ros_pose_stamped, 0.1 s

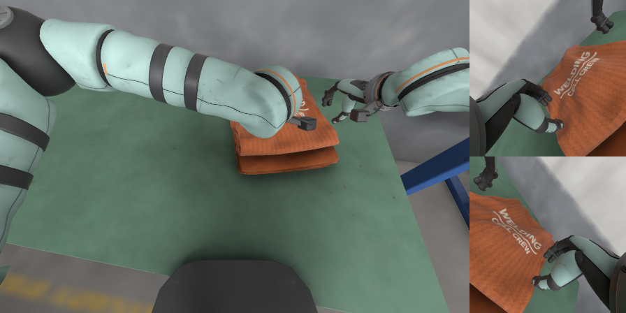R 521 -242 151, 15 3 -99, 97 19 15, 39, tips 13 13 104, 18 66 105, 3 65 105. L 493 -50 150, 15 0 -99, -99 -3 -15, 39, tips 13 -14 105, 18 -65 105, 4 -65 106. Base. Head 0 45. Camera 187 -2 470, 53 0 -85, 0 -100 0
right_pose: {position: {x: 0.5211, y: -0.2423, z: 0.1510}, orientation: {x: 0.632, y: 0.771, z: 0.059, w: 0.047}}
right_gripper: {position: 0.0395}
right_thumb: {thumb_x: 0.0129, thumb_y: 0.0134, thumb_z: 0.1043}
right_index: {index_x: 0.0176, index_y: 0.0656, index_z: 0.1051}
right_middle: {middle_x: 0.0035, middle_y: 0.0655, middle_z: 0.1055}
left_pose: {position: {x: 0.4926, y: -0.0495, z: 0.1496}, orientation: {x: -0.715, y: 0.695, z: -0.052, w: 0.053}}
left_gripper: {position: 0.0391}
left_thumb: {thumb_x: 0.0128, thumb_y: -0.0135, thumb_z: 0.1047}
left_index: {index_x: 0.0180, index_y: -0.0652, index_z: 0.1054}
left_middle: {middle_x: 0.0037, middle_y: -0.0653, middle_z: 0.1058}
base: {forward: 0.0000, left: 0.0000, turn_left: 0.000}
head: {pan: 0.001, tilt: 0.786}

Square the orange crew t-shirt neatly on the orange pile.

right_pose: {position: {x: 0.4971, y: -0.2463, z: 0.1423}, orientation: {x: 0.633, y: 0.770, z: 0.062, w: 0.049}}
right_gripper: {position: 0.0397}
right_thumb: {thumb_x: 0.0132, thumb_y: 0.0137, thumb_z: 0.1043}
right_index: {index_x: 0.0175, index_y: 0.0655, index_z: 0.1052}
right_middle: {middle_x: 0.0035, middle_y: 0.0647, middle_z: 0.1054}
left_pose: {position: {x: 0.4687, y: -0.0536, z: 0.1412}, orientation: {x: -0.715, y: 0.695, z: -0.053, w: 0.056}}
left_gripper: {position: 0.0394}
left_thumb: {thumb_x: 0.0129, thumb_y: -0.0133, thumb_z: 0.1047}
left_index: {index_x: 0.0179, index_y: -0.0649, index_z: 0.1054}
left_middle: {middle_x: 0.0037, middle_y: -0.0654, middle_z: 0.1058}
head: {pan: 0.001, tilt: 0.784}
